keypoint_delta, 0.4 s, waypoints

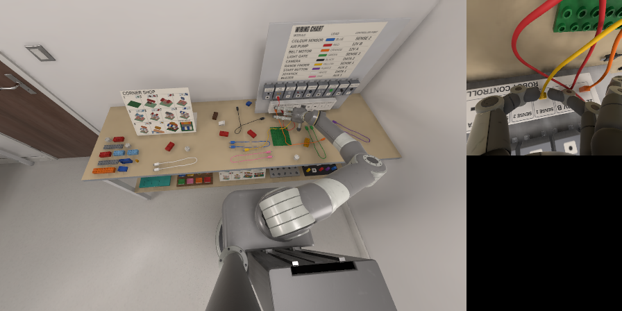R 411 855 804, -22 63 74, -97 -21 -11, 12, tips 0 -19 158, 30 123 159, 0 16 160, -30 125 157. Base. Head -4 62. Camera 923, 0 88 47, 100 0 0

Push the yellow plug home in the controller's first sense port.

R500500500493499500505502501t500503499i500502498m500496499r500499501 B500500500 E501500
